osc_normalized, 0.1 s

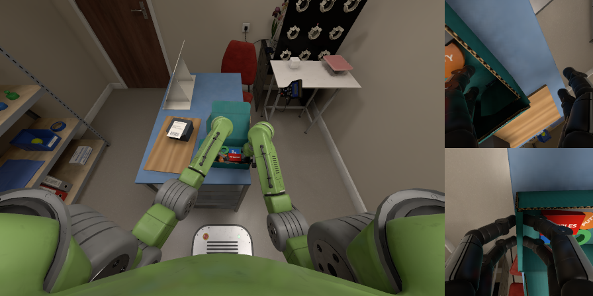R 474 -140 906, 17 -1 -99, 6 100 0, 3, tips 18 -8 145, 18 10 146, -18 10 145, -18 -8 146. L 443 82 889, -19 31 -93, -75 56 35, 126, tips 19 71 146, 18 -70 147, -18 -71 147, -18 71 147. Base. Head 0 57. Camera 102 0 1574, 54 0 -84, 0 -100 0

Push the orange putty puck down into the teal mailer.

[0.000, 0.000, 0.000, 0.000, 0.000, 0.000, 1.00, 0.000, 0.000, 0.000, 0.000, 0.000, 0.000, 0.000, 0.000, 0.000, 0.000, 0.000, 0.000, -0.007, 0.006, 0.021, 0.000, 0.000, 0.000, -1.00, 0.000, 0.000, 0.000, 0.000, 0.000, 0.000, 0.000, 0.000, 0.000, 0.000, 0.000, 0.000, 0.000, 0.000, 0.000, 0.000, 0.000]
